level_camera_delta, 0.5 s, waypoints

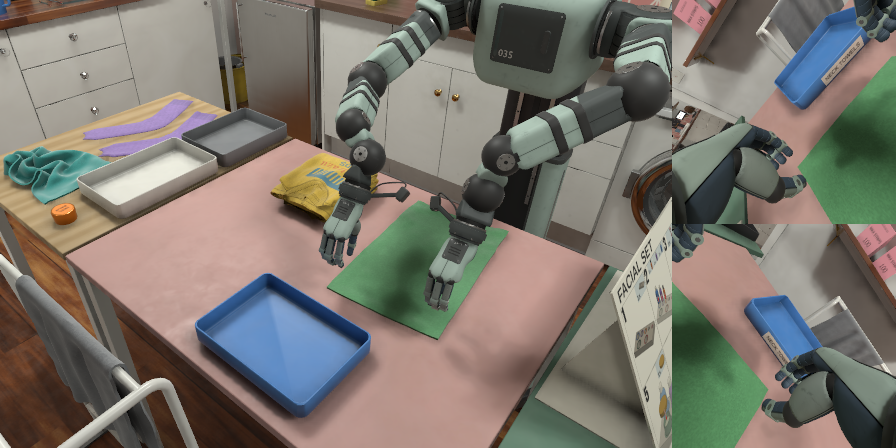R 18 661 790, 0 100 1, -56 1 -83, 26, tips 13 20 104, 18 59 105, 3 59 105, -10 59 102. L 188 660 679, 0 100 1, 58 0 82, 27, tips 13 -20 104, 18 -59 105, 3 -59 105, -10 -59 102. Base. Camera 1534, 0 59 81, 100 0 0

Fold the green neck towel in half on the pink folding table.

R490544483505499497502t500500500i500501500m500500500r500501500 L491543480505497497501t500500500i500501500m500499500r500499500
